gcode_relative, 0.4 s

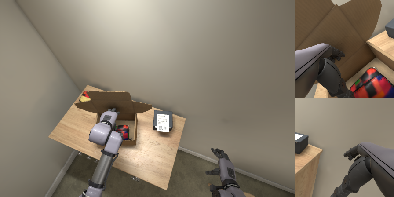R 438 -242 974, 29 30 -91, 96 -8 28, 96, tips 15 -12 123, 26 105 124, 5 106 125, -16 106 122, -40 102 103. L 440 303 1009, 7 11 -99, -96 -26 -9, 96, tips 11 15 122, 26 -110 122, 5 -111 125, -17 -112 120, -37 -91 108. Base. Camera 224 24 1765, 49 18 -85, 35 -94 0

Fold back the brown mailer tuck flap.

T2 G91 G1 X-0.4 Y-0.2 Z0.4
T2 M100 (thumb) 0.0 2.2 -0.3
M100 (base) 0.9 4.1 0.9
